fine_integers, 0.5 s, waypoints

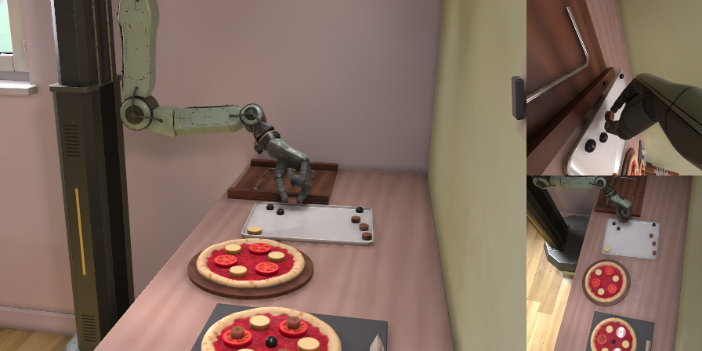R 514 -101 840, 5 -61 -79, 100 9 -1, 9, tips 20 36 148, 21 76 150, 8 53 87, -14 49 77. Camera 703 -1716 1404, -16 94 -30, 99 17 0
51397,-10120,84019,17507,19184,-6006,911,1963,3605,14845,2068,7602,14992,778,5251,8666,-1350,4863,7685

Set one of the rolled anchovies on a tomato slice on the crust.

50627,-18476,88066,17519,19181,-6022,561,1963,3806,14845,2074,7429,14948,774,5242,8529,-1349,4940,7527
